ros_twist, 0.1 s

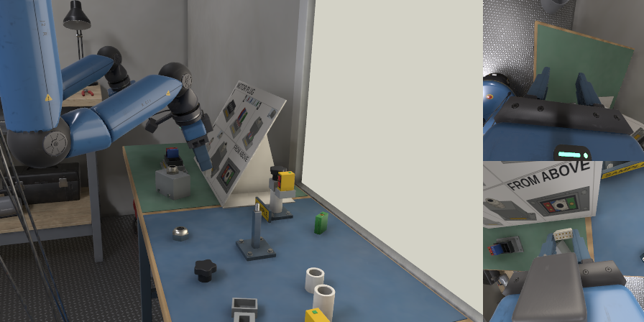R 478 -144 106, 40 7 -91, -38 -90 -23, 35. L 555 344 124, 42 12 -90, 84 -42 34, 52. Base. Camera -126 -941 410, 65 71 -29, 74 -67 3

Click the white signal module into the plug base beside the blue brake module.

right_twist: {linear: {x: 0.064, y: 0.198, z: 0.008}, angular: {x: -0.41, y: -0.14, z: 1.42}}
right_gripper: {position: 0.000}
left_twist: {linear: {x: 0.000, y: 0.000, z: 0.000}, angular: {x: 0.00, y: 0.00, z: 0.00}}
left_gripper: {position: 0.052}
cmd_vel: {linear: {x: 0.000, y: 0.000}, angular: {z: 0.00}}
